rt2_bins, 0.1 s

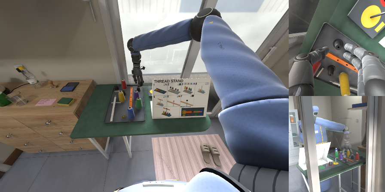R 908 -106 90, 0 0 -100, -93 -37 0, 44, tips 0 -34 177, 15 33 178, -15 33 178. Base. Camera 139 -20 637, 72 -14 -68, -19 -98 0

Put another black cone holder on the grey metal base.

0 128 128 125 128 128 128 180 128 128 128 128 128 128 128 128 128 128 128 128
